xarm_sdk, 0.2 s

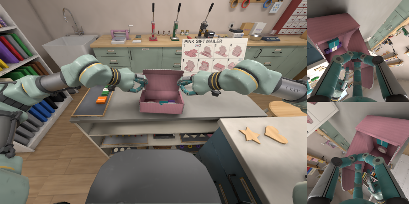R 507 -138 1008, 66 48 -58, -66 74 -14, 3, tips 0 -7 146, 7 1 144, -12 8 148. L 519 53 1009, 58 -57 -58, 76 64 14, 3, tips 0 6 147, 7 -2 146, -12 -9 149. Base. Head 0 45. Camera 104 0 1298, 71 0 -71, 0 -100 0
right.set_servo_cartesian([506.6, -137.8, 1008.4, -166.7, 53.4, -127.5])
right.set_gripper_position(20)
right.move_thumb(0.0, -7.3, 145.6)
right.move_index(7.2, 0.9, 144.2)
right.move_middle(-11.6, 8.3, 148.1)
left.set_servo_cartesian([519.3, 52.6, 1009.1, 166.8, 53.2, 119.6])
left.set_gripper_position(19)
left.move_thumb(0.0, 6.3, 146.7)
left.move_index(7.0, -1.9, 145.6)
left.move_middle(-12.4, -8.9, 149.0)
base.move(0.0, 0.0, 0.0)
head.move(0.0, 45.0)

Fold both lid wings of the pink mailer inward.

right.set_servo_cartesian([508.5, -129.1, 1006.9, -170.0, 57.7, -134.7])
right.set_gripper_position(0)
right.move_thumb(0.0, 1.6, 140.8)
right.move_index(-4.5, -1.9, 138.1)
right.move_middle(4.1, -2.3, 138.0)
left.set_servo_cartesian([519.9, 42.8, 1007.6, 169.8, 57.6, 126.6])
left.set_gripper_position(0)
left.move_thumb(0.0, -4.8, 141.2)
left.move_index(-5.1, 2.6, 138.7)
left.move_middle(5.3, 2.8, 137.8)
base.move(0.2, 0.0, 0.0)
